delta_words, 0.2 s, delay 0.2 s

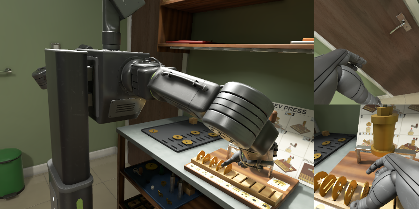R 293 378 706, -46 72 53, 76 0 65, 42, tips 13 2 104, 13 76 105, 6 36 59, -8 34 51, -18 33 46. L -337 147 1401, 16 94 30, -44 34 -83, 81, tips 13 10 103, 18 -89 104, 3 -90 105, -11 -90 102, -24 -88 86. Base. Camera 1304, 1 24 97, 100 -6 0

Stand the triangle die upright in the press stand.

R up 14 tipaway 0 open 1t500500500i500500500m500501503r500500503l500499504 L right 0 B500500500
